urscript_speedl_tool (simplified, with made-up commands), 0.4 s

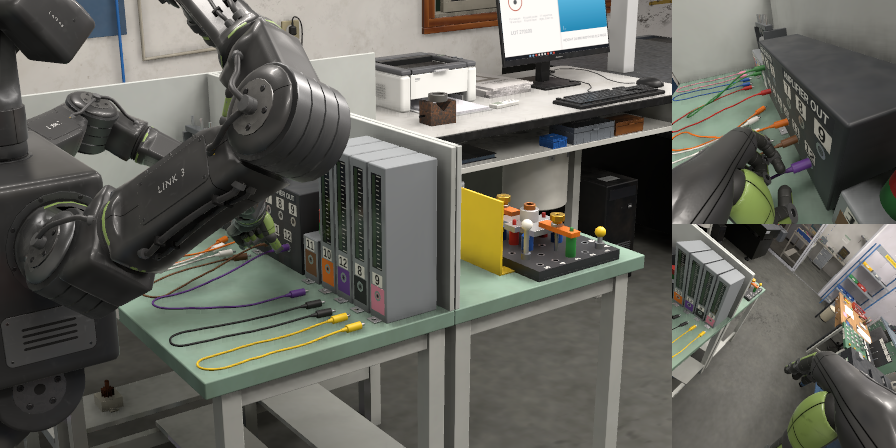R -88 270 1193, 0 100 0, 85 0 53, 96, tips 15 -12 123, 21 106 124, 4 106 125, -13 107 122, -28 104 102. L -138 654 1845, 41 87 27, 52 2 -86, 6, tips 16 -32 106, 18 -62 109, 7 -44 65, -10 -42 57, -22 -41 52. Base. Camera 710, -1 31 95, 100 3 0

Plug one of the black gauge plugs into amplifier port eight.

right: speedl(in_tool([-0.001, 0.001, 0.001, 0.00, 0.00, 0.00]), a=5)
right: rq_move(0)
right: set_thumb([0.000, 0.000, 0.000])
right: set_index([0.000, 0.000, 0.000])
right: set_middle([0.000, 0.000, 0.000])
right: set_ring([0.000, 0.000, 0.000])
right: set_little([0.000, 0.000, 0.000])
left: speedl(in_tool([-0.055, 0.196, -0.010, -0.07, 0.01, 0.13]), a=5)
left: rq_move(237)
left: set_thumb([0.003, 0.002, -0.001])
left: set_index([0.000, 0.000, -0.002])
left: set_middle([-0.003, 0.000, 0.013])
left: set_ring([0.000, 0.004, 0.019])
left: set_little([0.001, 0.004, 0.020])
set_base([-0.001, 0.000, 0.001])
